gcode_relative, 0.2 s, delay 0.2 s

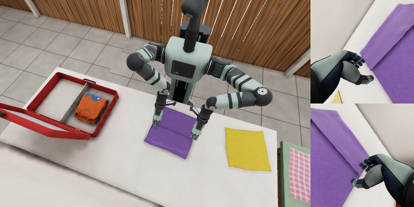R 410 -56 67, -9 1 -100, 100 -1 -9, 43, tips 13 11 104, 18 67 106, 3 67 105, -10 67 102. L 428 181 78, -2 0 -100, -100 9 2, 43, tips 13 -12 105, 18 -67 105, 3 -67 105, -11 -67 102. Base. Camera 828 67 1082, -46 -16 -87, -33 94 0

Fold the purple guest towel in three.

T1 G91 G1 X0.4 Y0.2 Z1.3 A0.1 B-0.1 C0.0 S42.4
T2 G91 G1 X0.0 Y0.0 Z0.0 A0.0 B0.0 C0.0 S42.8
